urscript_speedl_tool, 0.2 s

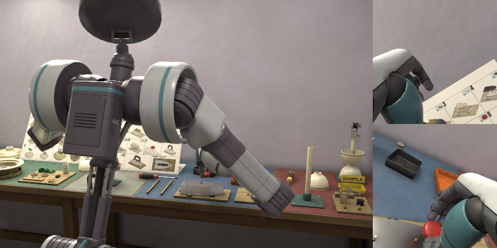R 90 565 1707, 3 100 8, 58 -8 81, 29, tips 22 30 153, 34 79 154, 9 79 154. L -215 335 2043, 8 93 35, -23 36 -90, 39, tips 22 -17 145, 22 -99 147, 9 -54 92. Base. Camera 677, 0 20 98, 100 0 0

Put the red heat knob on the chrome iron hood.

speedl(in_tool([0.056, -0.047, 0.053, 0.28, -0.11, -0.20]), a=5) # right
rq_move(224) # right
set_thumb([0.000, 0.000, 0.000]) # right
set_index([0.000, 0.000, 0.000]) # right
set_middle([0.000, 0.000, 0.000]) # right
speedl(in_tool([0.000, 0.000, 0.000, 0.00, 0.00, 0.00]), a=5) # left
rq_move(171) # left
set_thumb([0.000, 0.000, 0.000]) # left
set_index([0.000, 0.000, 0.000]) # left
set_middle([0.000, 0.000, 0.000]) # left
set_base([0.000, 0.000, 0.00])
